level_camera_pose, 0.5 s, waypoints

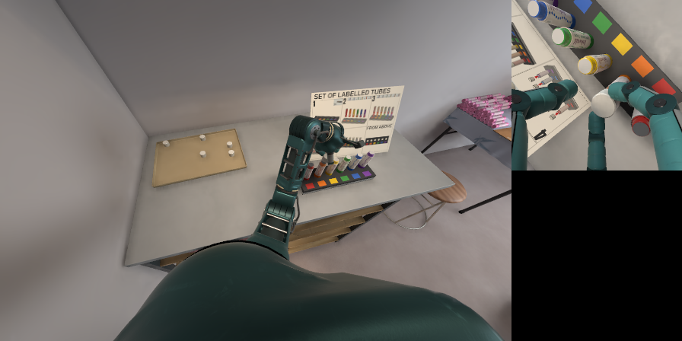R 275 482 430, 37 91 18, -82 42 -40, 34, tips 0 -31 153, 20 11 155, -19 11 155. Base. Head -18 53. Camera 641, 0 80 59, 100 0 0
R569620358537591518418542460034t500500500i500500500m500500500 B500500500 E500500

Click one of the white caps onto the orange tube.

R568622357538591518419542460020i490494496m510495496 E502500
